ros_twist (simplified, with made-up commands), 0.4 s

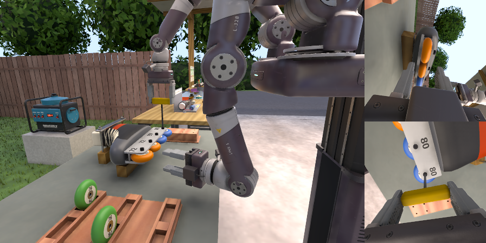R 495 -133 231, 1 0 -100, 99 -11 1, 84. L 394 125 90, 95 -32 0, 0 0 100, 42. Base. Camera 226 653 353, 22 -94 -25, -98 -22 -2

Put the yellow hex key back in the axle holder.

right_twist: {linear: {x: 0.046, y: -0.127, z: 0.033}, angular: {x: -0.01, y: 0.01, z: 1.03}}
right_gripper: {position: 0.074}
left_twist: {linear: {x: 0.000, y: 0.001, z: 0.000}, angular: {x: 0.00, y: 0.00, z: 0.00}}
left_gripper: {position: 0.042}
cmd_vel: {linear: {x: 0.000, y: 0.000}, angular: {z: 0.000}}
